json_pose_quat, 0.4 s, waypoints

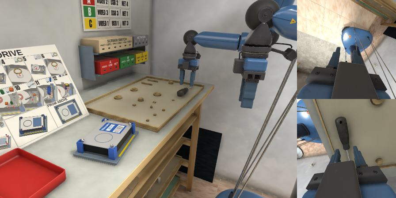R 458 -207 57, 1 5 -100, 98 -18 0, 43. L 222 223 151, -1 0 -100, 5 -100 0, 40. Base. Camera 300 830 360, 31 -88 -36, -94 -34 2
{"right": {"position": [0.458, -0.207, 0.057], "rotation": [0.015, -0.768, -0.640, -0.017], "gripper": 0.043}, "left": {"position": [0.222, 0.223, 0.151], "rotation": [0.002, -1.000, -0.023, 0.002], "gripper": 0.040}, "base": [0.000, 0.000, 0.000]}

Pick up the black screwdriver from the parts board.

{"right": {"position": [0.459, -0.203, 0.026], "rotation": [0.019, -0.767, -0.641, -0.024], "gripper": 0.036}}
